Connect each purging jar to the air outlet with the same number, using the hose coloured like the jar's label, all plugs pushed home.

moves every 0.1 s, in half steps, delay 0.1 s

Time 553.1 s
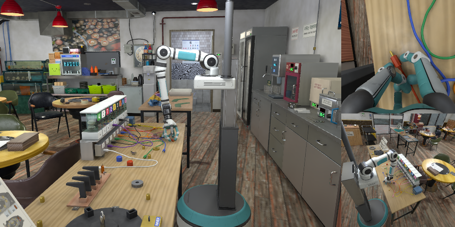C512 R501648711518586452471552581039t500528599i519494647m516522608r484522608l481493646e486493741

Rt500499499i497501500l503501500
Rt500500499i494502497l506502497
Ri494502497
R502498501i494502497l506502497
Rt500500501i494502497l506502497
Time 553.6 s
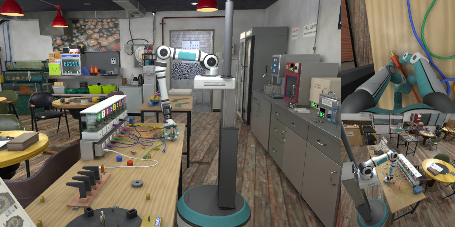C512 R501648711518586452471552581039t500528598i515496645m516522608r484522608l485495645e486492741

Rt500500502i494501497l506502497
hold
hold
Rt500500498
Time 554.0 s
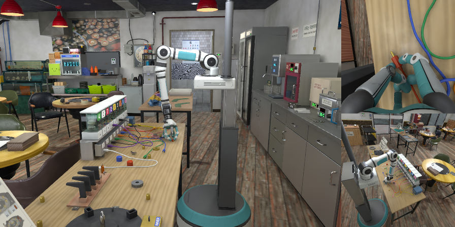C512 R501648711518586452471552581038t500528600i514496644m516522608r484522608l486496644e486492741

Rt500500499
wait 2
R502504501t500500501
R502508501
R502508501
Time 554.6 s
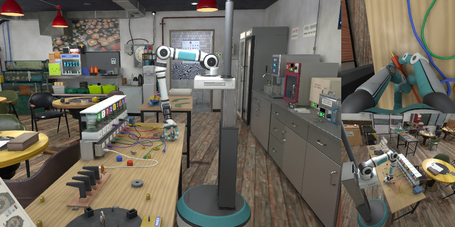C512 R501649711518586451471552581039t500528600i514496644m516522608r484522608l486496644e486493741

hold
hold
Ri491503499l509503499
Ri484505491l516505491
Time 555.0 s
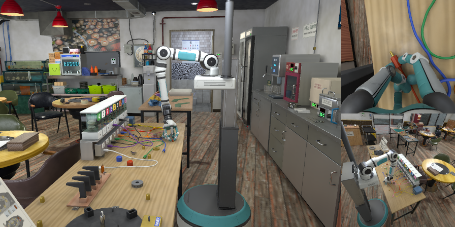C512 R501649712518586451471552580038t500528600i514495644m516522608r484522608l486495644e486493742

hold
hold
hold
hold
hold
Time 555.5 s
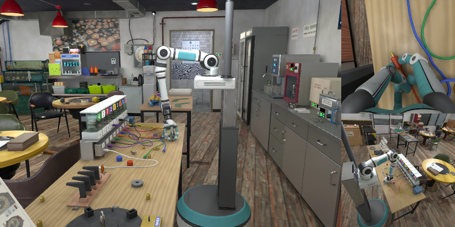C512 R501649711518585451471552580039t500528600i513496644m516522608r484522608l487496644e486493742

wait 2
R502492501
R502482501
R504484501
hold
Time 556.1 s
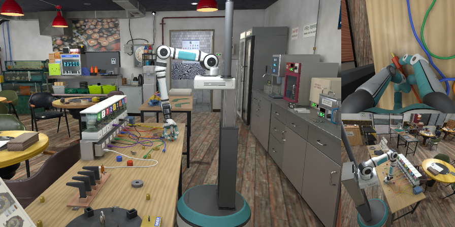C512 R501647711518586452471552581039t500528600i513498644m516522608r484522608l487498644e486492741

hold
hold
R498462509
R496426516501498502500
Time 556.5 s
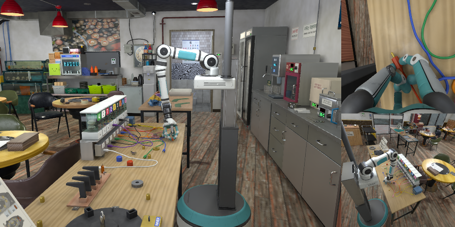C512 R502645712518586452471552581039t500528600i513499644m516522608r484522608l487498644e486491741

R497418524501494502500
R497428532500488500500
R495438539499478498500
R491444545499468498500
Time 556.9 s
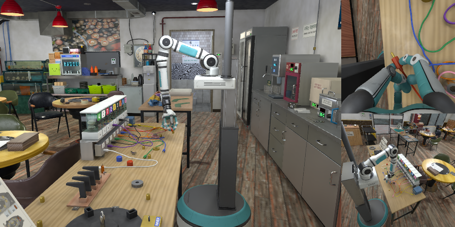C512 R500627718522586454463551577039t500528600i513499644m516522608r484522608l487498644e492472748

R491448547500462500500
R491450547500462500500
R492450548502462499500
R492448548502460499500
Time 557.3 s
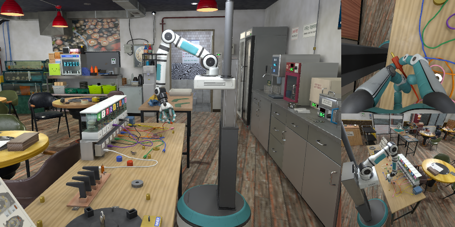C512 R498617727532586460445551566039t500528600i513499644m516522608r484522608l487498644e496464753

R491448547499460498500
R489448545499462498500
R486446544502462499500
R486444544502462499500
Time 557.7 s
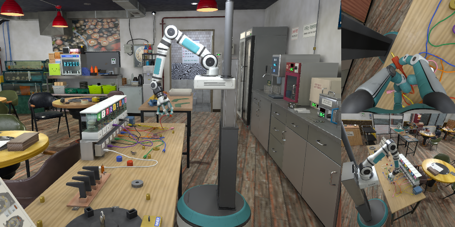C512 R495604739543586473427551545038t500528600i513499644m516522608r484522608l487498644e503454756

R487444541499462498500
R485444540499462498500
R482444537500462500500
R482444537502462499500
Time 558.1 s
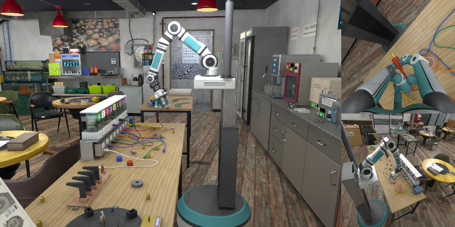C512 R492592748549586486417551522039t500528600i513499644m516522608r484522608l487498644e508448756

R482442537502462499500
R481442535500462500500
R481442533500462500500
R480442531502462499500
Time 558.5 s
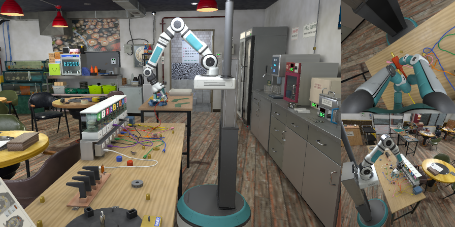C512 R488581755551586499414551501039t500528600i513499644m516522608r484522608l487498644e513444755

R477442528502462499500
R476440524500462500500
R472440519500462500500
R469440514500462500500
